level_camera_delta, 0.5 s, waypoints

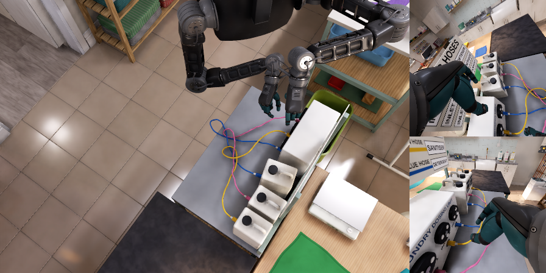R 235 1452 723, 37 86 -34, -68 1 -73, 15, tips 15 26 124, 15 68 125, 6 44 74, -10 41 66. L 245 1231 605, 0 100 -2, 9 2 100, 41, tips 15 -8 124, 15 -85 125, 7 -43 74, -10 -40 66. Base. Camera 1638, -5 92 39, 100 5 0

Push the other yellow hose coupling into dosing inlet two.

done
